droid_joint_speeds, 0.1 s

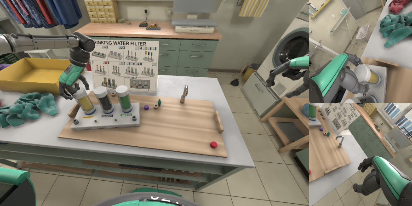R joints 84 89 -71 107 101 -63 -14, 459 -376 1130, 2 1 -100, 86 50 2, 44, tips 15 17 124, 24 76 125, 7 76 126, -10 40 66, -21 39 60. L joints 111 49 -125 77 96 -109 164, 460 411 1030, 1 1 -100, 78 -62 0, 64, tips 15 -7 124, 24 -86 125, 6 -87 125, -10 -40 66, -22 -39 59. Torso joints 337. Base. Head 7 45. Camera 100 10 1394, 67 9 -74, 12 -99 -1

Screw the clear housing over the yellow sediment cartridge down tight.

[0.00, -0.02, 0.00, -0.03, 0.00, 0.00, -0.01, 0.54, 0.000, 0.000, 0.000, 0.000, 0.000, 0.000, 0.000, 0.000, 0.000, 0.000, 0.000, 0.000, 0.000, 0.000, 0.000, -0.02, -0.03, 0.00, -0.04, 0.01, 0.00, -0.01, 0.33, 0.000, 0.000, 0.000, 0.000, 0.000, 0.000, 0.000, 0.000, 0.000, 0.000, 0.000, 0.000, 0.000, 0.000, 0.000, 0.000, 0.000, 0.000, 0.00, 0.00, 0.00]
